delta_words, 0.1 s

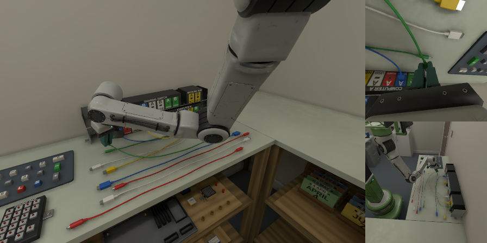R -315 359 559, -34 91 24, -59 -1 -81, 10. Base. Camera 419, -1 45 89, 100 3 0

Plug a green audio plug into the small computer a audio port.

R left 1 up 2 away 22 cw 9 close 10
